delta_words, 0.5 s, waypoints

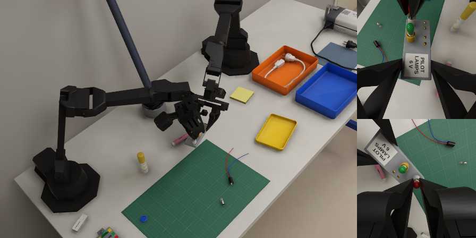R -56 952 856, 4 100 -2, 41 -3 -91, 10. L -26 983 929, -28 80 -53, -87 2 50, 45. Camera 1109, -8 71 70, 99 11 0

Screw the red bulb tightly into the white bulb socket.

R right 0 cw 2 open 15 L right 0 tipaway 0 close 10
